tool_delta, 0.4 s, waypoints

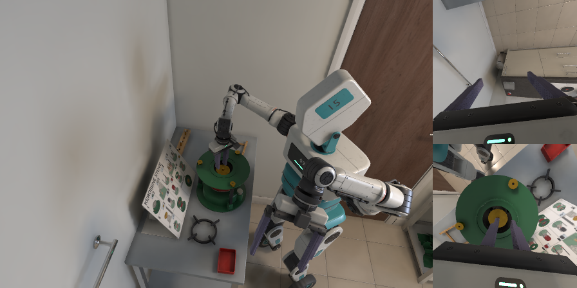R 66 1141 982, -1 100 -1, -81 -1 -58, 33. L 193 779 348, -31 83 -47, 95 24 -20, 128. Base. Camera 1398, 3 71 70, 100 -4 0

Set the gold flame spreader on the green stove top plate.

R491476528502501500500 L499501500 B499500500
